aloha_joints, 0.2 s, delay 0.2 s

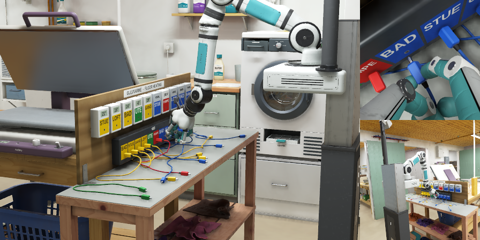R joints -10 55 118 -149 35 -23, 607 26 61, 62 -19 -76, -78 -9 -62, 39, tips 0 28 100, 13 -2 143, 16 22 108, -16 22 108, -12 -1 142. Torso joints 831. Base. Camera -346 2206 562, 38 -91 -18, -92 -38 0
[-0.183, 0.968, 2.066, -2.598, 0.617, -0.403, 0.25, 0.000, 0.028, 0.100, 0.013, -0.002, 0.143, 0.016, 0.022, 0.108, -0.016, 0.022, 0.108, -0.012, -0.001, 0.142, 0.831, 0.000, 0.000, 0.000]

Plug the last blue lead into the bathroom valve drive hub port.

[-0.185, 0.973, 2.057, -2.583, 0.611, -0.414, 0.24, 0.000, 0.028, 0.100, -0.003, -0.001, 0.133, 0.016, 0.022, 0.108, -0.016, 0.022, 0.108, 0.004, 0.001, 0.133, 0.831, 0.000, 0.000, 0.000]
